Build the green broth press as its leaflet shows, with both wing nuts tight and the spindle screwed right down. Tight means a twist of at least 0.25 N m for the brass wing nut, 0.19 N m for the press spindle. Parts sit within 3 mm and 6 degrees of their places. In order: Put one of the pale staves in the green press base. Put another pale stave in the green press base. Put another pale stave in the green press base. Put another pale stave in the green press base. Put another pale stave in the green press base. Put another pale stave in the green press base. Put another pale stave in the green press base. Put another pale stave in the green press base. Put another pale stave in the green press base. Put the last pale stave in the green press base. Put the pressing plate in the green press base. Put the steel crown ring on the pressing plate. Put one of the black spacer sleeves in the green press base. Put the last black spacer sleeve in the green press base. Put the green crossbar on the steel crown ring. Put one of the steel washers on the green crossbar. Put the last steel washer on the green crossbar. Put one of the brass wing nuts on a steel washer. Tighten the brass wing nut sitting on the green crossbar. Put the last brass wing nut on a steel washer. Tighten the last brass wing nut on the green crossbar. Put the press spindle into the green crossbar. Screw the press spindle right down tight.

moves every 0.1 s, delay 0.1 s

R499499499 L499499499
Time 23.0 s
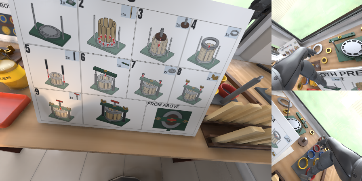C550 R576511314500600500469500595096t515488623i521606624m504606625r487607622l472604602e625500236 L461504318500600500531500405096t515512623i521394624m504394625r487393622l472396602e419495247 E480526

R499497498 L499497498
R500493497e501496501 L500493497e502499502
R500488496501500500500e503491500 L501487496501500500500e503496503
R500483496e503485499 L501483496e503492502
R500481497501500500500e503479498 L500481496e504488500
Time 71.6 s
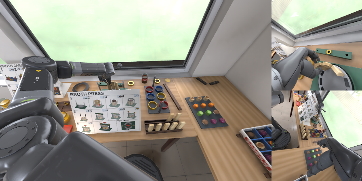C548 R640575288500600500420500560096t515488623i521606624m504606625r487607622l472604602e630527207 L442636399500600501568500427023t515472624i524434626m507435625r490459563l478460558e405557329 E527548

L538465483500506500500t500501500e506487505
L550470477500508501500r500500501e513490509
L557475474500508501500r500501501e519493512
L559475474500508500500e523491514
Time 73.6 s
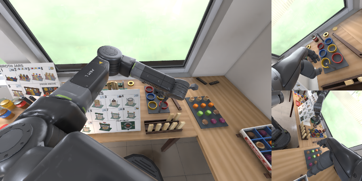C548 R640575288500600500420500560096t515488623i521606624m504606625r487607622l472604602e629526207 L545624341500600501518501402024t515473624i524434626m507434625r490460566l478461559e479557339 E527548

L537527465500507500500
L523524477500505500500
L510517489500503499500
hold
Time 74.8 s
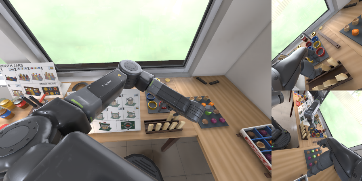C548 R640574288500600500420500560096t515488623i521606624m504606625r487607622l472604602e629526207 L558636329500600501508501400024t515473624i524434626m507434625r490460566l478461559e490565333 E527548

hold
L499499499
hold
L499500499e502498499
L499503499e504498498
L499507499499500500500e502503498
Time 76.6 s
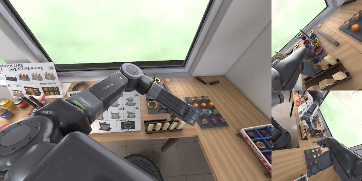C548 R640574288500600500420500560096t515488623i521606624m504606625r487607622l472604602e629526207 L558643328499600500508500400009t515467625i525444626m507443626r490460566l478461559e491568332 E527548

Lt501486495i498504497m499504497r500500497l501500497
Lt501485495i498506498m499506497
L499494499t501487496i499507498r500500497l501500497
L499487499r500500497
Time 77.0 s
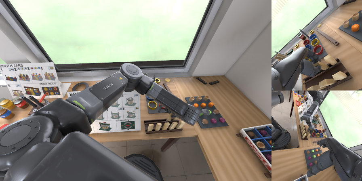C548 R640575288500600500420500560096t515488623i521606624m504606625r487607622l472604602e629526207 L558643328499600500508500400008t515465624i523442625m506442625r490460563l479461557e491568332 E527548

L499474500i499508497r500500497l500500498
L498462501500499499500r500500497l500500498
L495449503500498499500e493471508
L489443506500496500500i498507498r500499497l500499498e492466508
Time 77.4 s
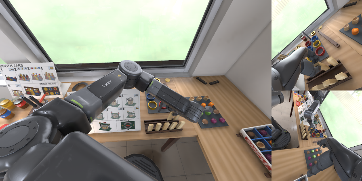C548 R640575288500600500420500560096t515488623i521606624m504606625r487607622l472604602e629526207 L558633328500600500509500400008t515465624i524443625m506442625r490460560l479460554e489561334 E527548

L478442514500492500500
L467445521500488500500e475463512
L459448527500485500500r499499499l500499499e468453511
L455449530500483501500e468440505
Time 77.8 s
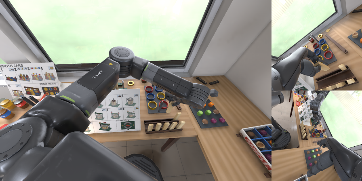C548 R640575288500600500420500560096t515488623i521606624m504606625r487607622l472604602e629526208 L549611335501600500521500402008t515465624i523443626m506442625r490459557l479459552e479546339 E527548

L452455531499482501500e466438499
L450460531499482500500i499507497r500499499l500499499e460449498
L445468533500482500500e456460497
L442477535500483501500e454475498
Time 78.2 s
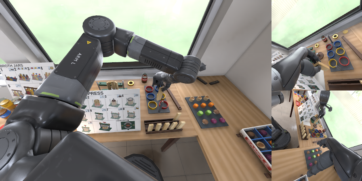C548 R640575288500600500420500560096t515488623i521606624m504606625r487607622l472604602e629526207 L530594347501600500543499410008t515465624i523443625m506442625r490458556l478458551e463525339 E527548

L438485537500483501500e452485498
L436492536500482501500
L435496534500482500500
L435499533500483500500
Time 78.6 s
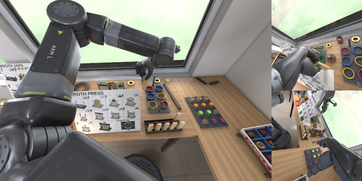C548 R640575288500600500420500560096t515488623i521606624m504606625r487607622l472604602e629526207 L506589361500600500564500423008t515465624i523443625m506442625r490458556l478458551e443523338 E527548

L434502531500483501500e453508494
L432505529500482501500e456509492
L432507528501482501500e457510490
L431508527501483500500e459513489
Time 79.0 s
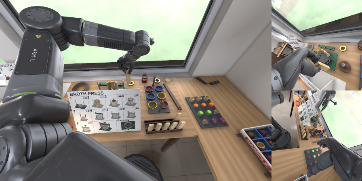C548 R640575288500600500420500560096t515488623i521606624m504606625r487607622l472604602e629526207 L481590373500600499580499440008t515465624i523443625m506442625r490458556l478458551e425527335 E527548

L432508527500483500500e464514489
L432509527500483500500e467517489
L436512525500484501500
L443516521500486501500
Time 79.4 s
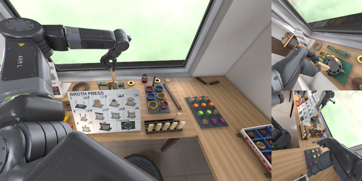C548 R640574288500600500420500560096t515488623i521606624m504606625r487607622l472604602e629527207 L455594384501600499592499460008t515465624i523443625m506442625r490458556l478458551e412533330 E527548

L456522517501488501500
L468529512501491501500
L481538507
L490544503500498500500e503512504
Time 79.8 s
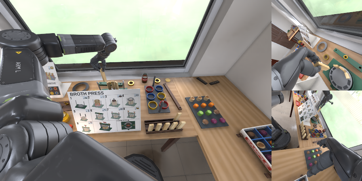C548 R640574288500600500420500560096t515488623i521606624m504606625r487607622l472604602e630526207 L438604390500600499597500474008t515465624i523443625m506442625r490458556l478458551e409539330 E527548

L497547500e505518506
L500547499e505523506
L500545498e506523506
L499539499e507515505
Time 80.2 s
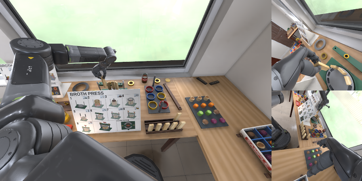C548 R640575288500600500420500560096t515488623i521606624m504606625r487607622l472604602e629527207 L437623391500600499597500475008t515465624i523443625m506442625r490458556l478458551e411547332 E527548

L499527499
L500517499
L500507499
hold
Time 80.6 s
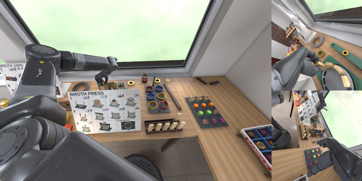C548 R640575288500600500420500560096t515488623i521606624m504606625r487607622l472604602e629526207 L437634391500600499597500475008t515465624i523443625m506442625r490458556l478458551e413550333 E527548

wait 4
L500498499
hold
hold
L500499499
hold
Lt500488496r500499500
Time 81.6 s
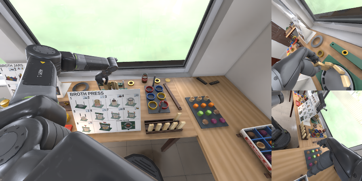C548 R640575288500600500420500560096t515488623i521606624m504606625r487607622l472604602e629526207 L437634391500600499597500475008t515465624i523443625m506442625r490458556l478458551e413550334 E527548

L499500499
L499501500501499500500
L499502500
L500503500501498500500
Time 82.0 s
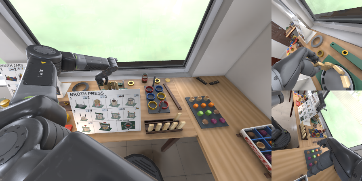C548 R640575288500600500420500560096t515488623i521606624m504606625r487607622l472604602e629526207 L437634391500600500597500476008t514465624i523443625m506442625r490457556l478458551e413550334 E527548

L500504500
L500505499
L499504499
L499504499
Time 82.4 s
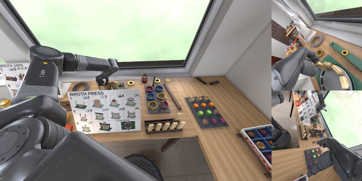C548 R640575288500600500420500560096t515488623i521606624m504606625r487607622l472604602e629526207 L437636391500600500597500477008t514465624i523443625m506442625r490457556l478458551e414551334 E527548

L499504499
L500505499
L500505499
L500505499
